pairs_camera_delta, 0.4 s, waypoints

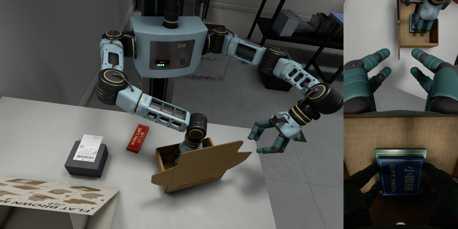R 63 191 820, -9 69 72, -95 15 -27, 67, tips 19 -41 131, 19 42 131, -19 42 131, -19 -41 131. L 288 96 659, -57 63 52, -29 -75 59, 34, tips 19 25 131, 19 -25 131, -19 -25 131, -19 26 131. Base. Camera 770, 11 -65 -75

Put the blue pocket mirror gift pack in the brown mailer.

R: position x=+0 y=+0 z=+0 rotation rx=+0.0 ry=+0.0 rz=-0.1 grip=+7 thumb thumb_x=+0 thumb_y=-5 thumb_z=+0 index index_x=+0 index_y=+5 index_z=+0 middle middle_x=+0 middle_y=+5 middle_z=+0 ring ring_x=+0 ring_y=-5 ring_z=+0 | L: grip=+1 thumb thumb_x=+0 thumb_y=+0 thumb_z=+0 index index_x=+0 index_y=+0 index_z=+1 middle middle_x=+0 middle_y=+0 middle_z=+0 ring ring_x=+0 ring_y=+0 ring_z=+0 | base forward=+0 left=+0 turn_left=+0.0
